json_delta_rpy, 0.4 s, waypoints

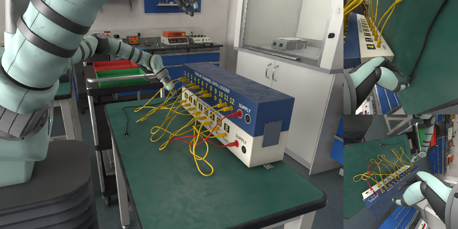R 503 -99 453, 45 -38 -80, 0 90 -43, 9, tips 13 24 104, 13 54 105, 6 37 62. L 653 448 27, 47 28 -84, -20 96 21, 8, tips 13 -25 105, 13 -54 105, 5 -36 63. Base. Camera 218 -733 458, 31 87 -39, 94 -34 -1

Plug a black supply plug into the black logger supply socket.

{"right": {"position": {"x": 0.0, "y": 0.1, "z": 0.0}, "thumb": {"thumb_x": 0.1, "thumb_y": -0.5, "thumb_z": 0.0}, "index": {"index_x": -0.4, "index_y": 0.1, "index_z": 0.1}, "middle": {"middle_x": 0.0, "middle_y": 0.0, "middle_z": 0.1}}, "left": {"position": {"x": -9.5, "y": -1.1, "z": -12.7}, "rotation": {"roll": -0.2, "pitch": 0.1, "yaw": 8.0}, "grip": 0.11, "thumb": {"thumb_x": 0.1, "thumb_y": -0.5, "thumb_z": 0.2}, "index": {"index_x": 0.0, "index_y": 0.2, "index_z": 0.0}, "middle": {"middle_x": -0.1, "middle_y": 0.2, "middle_z": -0.5}}, "base": {"forward": 0.2, "left": 0.0, "turn_left": 0.0}}
